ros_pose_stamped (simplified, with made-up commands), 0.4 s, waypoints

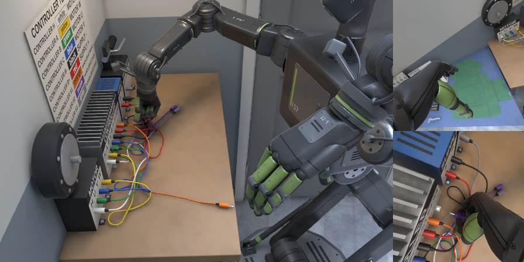R 506 -325 902, 39 41 -82, -33 -77 -54, 0, tips 16 36 104, 18 56 108, 7 45 63, -10 43 56, -22 42 51. L 329 333 1232, 0 0 -100, -100 0 0, 96, tips 15 12 123, 21 -106 124, 4 -106 125, -13 -107 122, -28 -104 102. Base. Camera 548 653 1634, -19 -76 -63, -97 26 -2
right_pose: {position: {x: 0.5060, y: -0.3253, z: 0.9018}, orientation: {x: -0.930, y: 0.217, z: -0.149, w: 0.258}}
right_gripper: {position: 0.0000}
right_thumb: {thumb_x: 0.0165, thumb_y: 0.0363, thumb_z: 0.1041}
right_index: {index_x: 0.0184, index_y: 0.0564, index_z: 0.1084}
right_middle: {middle_x: 0.0065, middle_y: 0.0447, middle_z: 0.0629}
right_ring: {ring_x: -0.0102, ring_y: 0.0434, ring_z: 0.0557}
right_little: {little_x: -0.0218, little_y: 0.0417, little_z: 0.0507}
left_pose: {position: {x: 0.3293, y: 0.3334, z: 1.2321}, orientation: {x: 0.707, y: -0.707, z: 0.000, w: 0.001}}
left_gripper: {position: 0.0960}
left_thumb: {thumb_x: 0.0150, thumb_y: 0.0120, thumb_z: 0.1231}
left_index: {index_x: 0.0211, index_y: -0.1057, index_z: 0.1242}
left_middle: {middle_x: 0.0040, middle_y: -0.1062, middle_z: 0.1253}
left_ring: {ring_x: -0.0125, ring_y: -0.1069, ring_z: 0.1215}
left_little: {little_x: -0.0282, little_y: -0.1044, little_z: 0.1022}
base: {forward: 0.0000, left: 0.0000, turn_left: 0.000}

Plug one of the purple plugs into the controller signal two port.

right_pose: {position: {x: 0.5164, y: -0.3278, z: 0.9020}, orientation: {x: -0.930, y: 0.217, z: -0.150, w: 0.257}}
right_thumb: {thumb_x: 0.0205, thumb_y: 0.0544, thumb_z: 0.0952}
right_index: {index_x: 0.0236, index_y: 0.0356, index_z: 0.0924}
right_middle: {middle_x: 0.0065, middle_y: 0.0439, middle_z: 0.0635}
right_ring: {ring_x: -0.0105, ring_y: 0.0428, ring_z: 0.0558}
right_little: {little_x: -0.0214, little_y: 0.0417, little_z: 0.0507}
left_pose: {position: {x: 0.3293, y: 0.3333, z: 1.2322}, orientation: {x: 0.707, y: -0.707, z: 0.001, w: 0.001}}
left_thumb: {thumb_x: 0.0150, thumb_y: 0.0119, thumb_z: 0.1231}
base: {forward: 0.0001, left: 0.0000, turn_left: 0.000}
